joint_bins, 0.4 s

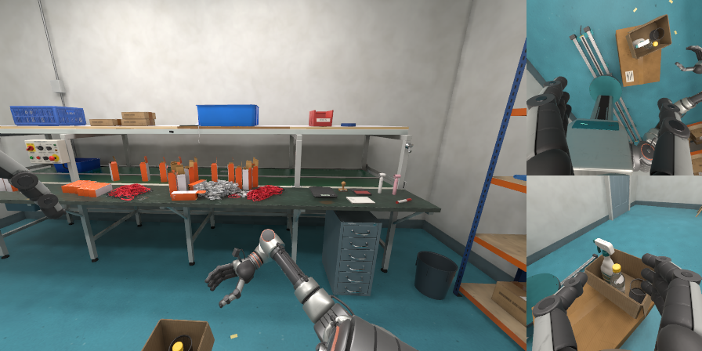R joints 9 43 24 87 106 -96 22, 526 -485 734, 38 86 -35, 91 -41 -1, 79, tips 0 -50 145, 23 47 147, 0 48 147, -23 48 147. L joints 144 -7 -124 51 -26 102 -43, 478 -76 1180, 0 0 -100, 0 -100 0, 126, tips 0 76 145, 23 -74 147, 0 -74 147, -23 -74 147. Torso joints 513. Base. Camera 98 -80 1293, 50 -83 -25, -85 -52 0

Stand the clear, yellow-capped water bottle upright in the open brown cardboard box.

done
